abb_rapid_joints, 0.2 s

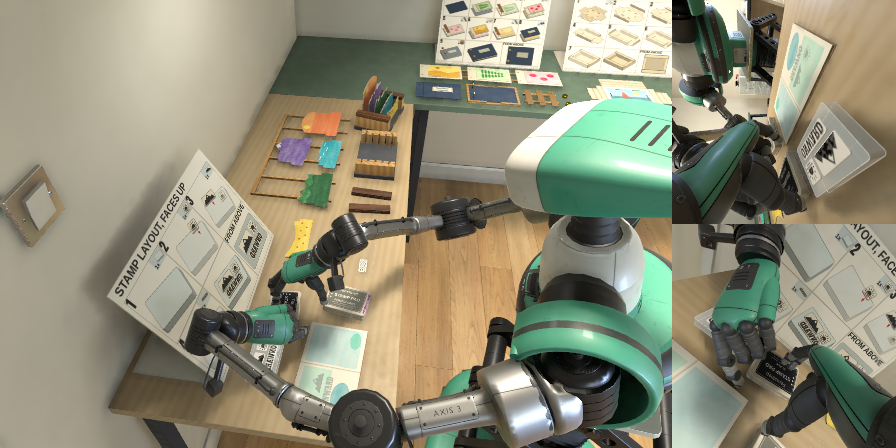R joints 66 3 -52 90 21 -88 38, 578 89 48, 0 0 -100, 95 32 0, 86, tips 15 -4 125, 24 97 125, 6 98 125, -10 40 66, -21 39 60. L joints 87 36 -74 53 127 -98 -159, 589 160 32, 21 -64 -74, 95 31 0, 59, tips 15 3 124, 15 -97 125, 6 -43 74, -10 -40 66, -21 -39 59. Torso joints 144. Base. Camera 262 630 878, 28 -66 -70, -92 -39 0
T_ROB_R: MoveAbsJ [65.6,3.3,-52.3,89.9,20.5,-87.9,37.8], vmax, fine, tool0;
T_ROB_R: g_MoveTo 86.1;
T_ROB_R: Set_thumb [15.2,-3.6,124.6];
T_ROB_R: Set_index [24.1,97.3,125.4];
T_ROB_R: Set_middle [6.0,97.6,125.3];
T_ROB_R: Set_ring [-9.9,40.0,65.9];
T_ROB_R: Set_little [-20.8,39.1,59.7];
T_ROB_L: MoveAbsJ [87.0,35.8,-73.6,53.2,127.5,-98.5,-158.8], vmax, fine, tool0;
T_ROB_L: g_MoveTo 58.8;
T_ROB_L: Set_thumb [15.3,3.5,124.1];
T_ROB_L: Set_index [15.5,-97.3,125.1];
T_ROB_L: Set_middle [6.4,-43.4,74.2];
T_ROB_L: Set_ring [-9.7,-39.8,65.7];
T_ROB_L: Set_little [-21.4,-39.2,59.2];
Set_torso [144.3];
Set_base [0.0,0.0,0.0];

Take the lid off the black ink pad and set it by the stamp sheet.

T_ROB_R: MoveAbsJ [66.4,2.2,-52.3,87.3,20.5,-86.7,37.4], vmax, fine, tool0;
T_ROB_R: Set_thumb [15.1,-4.3,124.3];
T_ROB_R: Set_index [24.2,97.5,125.3];
T_ROB_R: Set_middle [6.0,97.4,125.3];
T_ROB_R: Set_ring [-10.7,40.1,66.2];
T_ROB_R: Set_little [-20.4,39.1,59.8];
T_ROB_L: Set_thumb [15.3,4.2,123.9];
T_ROB_L: Set_middle [6.4,-43.4,74.3];
T_ROB_L: Set_ring [-9.7,-39.9,65.7];
T_ROB_L: Set_little [-20.8,-39.3,58.4];
